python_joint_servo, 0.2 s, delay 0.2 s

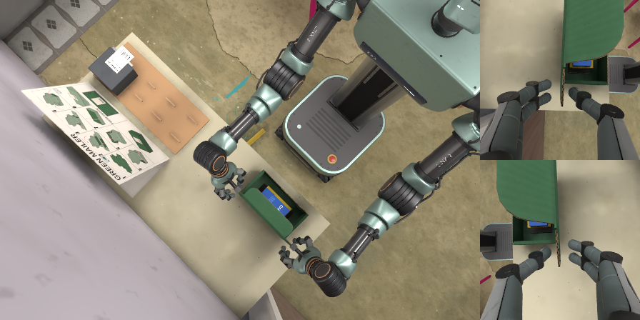R joints 43 -6 59 21 -99 7, 632 -88 1003, 2 42 -91, 100 0 2, 26, tips 0 -22 145, 12 21 146, -12 21 147. L joints 43 4 60 28 -101 3, 633 171 1003, 2 -42 -91, -100 0 -2, 26, tips 0 22 145, 12 -21 147, -12 -21 147. Torso joints 841. Base. Camera 677 -25 2337, -9 -9 -99, -72 70 0
right.servo_j([0.753, -0.100, 1.038, 0.362, -1.728, 0.128])
right.gripper.move(0.026)
right.move_thumb(0.000, -0.022, 0.145)
right.move_index(0.012, 0.021, 0.146)
right.move_middle(-0.012, 0.021, 0.147)
left.servo_j([0.748, 0.065, 1.048, 0.496, -1.765, 0.056])
left.gripper.move(0.026)
left.move_thumb(0.000, 0.022, 0.145)
left.move_index(0.012, -0.021, 0.147)
left.move_middle(-0.012, -0.021, 0.147)
torso.move(0.841)
base.move(0.000, 0.000, 0.000)

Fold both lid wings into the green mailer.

right.servo_j([0.752, -0.101, 1.043, 0.362, -1.732, 0.130])
right.gripper.move(0.024)
right.move_thumb(0.000, -0.020, 0.145)
right.move_index(0.012, 0.018, 0.146)
right.move_middle(-0.012, 0.019, 0.147)
left.servo_j([0.749, 0.065, 1.048, 0.497, -1.767, 0.057])
left.gripper.move(0.024)
left.move_thumb(0.000, 0.019, 0.145)
left.move_index(0.012, -0.019, 0.147)
left.move_middle(-0.012, -0.019, 0.146)
